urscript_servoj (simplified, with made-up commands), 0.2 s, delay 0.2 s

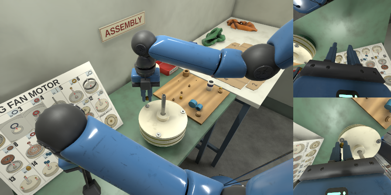R joints -30 29 73 0 -102 -103, 534 49 155, 0 -1 -100, -73 -68 1, 12. L joints 23 3 112 7 -111 -50, 440 340 176, 13 -7 -99, 50 87 0, 34. Torso joints 788. Base. Camera 198 372 618, 51 -49 -71, -72 -70 -3
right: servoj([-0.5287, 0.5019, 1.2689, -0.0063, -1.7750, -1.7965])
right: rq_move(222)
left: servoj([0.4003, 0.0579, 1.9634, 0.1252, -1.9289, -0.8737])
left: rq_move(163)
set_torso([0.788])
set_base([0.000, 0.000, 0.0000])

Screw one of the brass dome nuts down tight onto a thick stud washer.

right: servoj([-0.5305, 0.5016, 1.2578, -0.0047, -1.7613, -1.7942])
right: rq_move(255)
left: servoj([0.4017, 0.0588, 1.9615, 0.1263, -1.9286, -0.8748])
set_base([0.000, 0.000, 0.0001])
